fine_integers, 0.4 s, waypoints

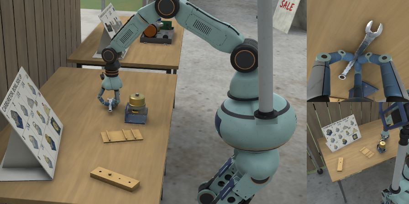R 545 -112 10, -1 0 -100, -98 -17 1, 8, tips 0 -20 133, 7 5 133, -7 4 133. Base. Camera 198 1832 852, 7 -92 -38, -99 -10 4
54505,-11160,968,24011,-20127,-45,787,0,-1961,13257,691,451,13256,-677,415,13253,0,0,0

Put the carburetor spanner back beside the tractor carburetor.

51445,-14066,6710,27683,-14710,-53,0,0,-1615,13126,355,199,12991,-327,182,12983,-18,-1,0
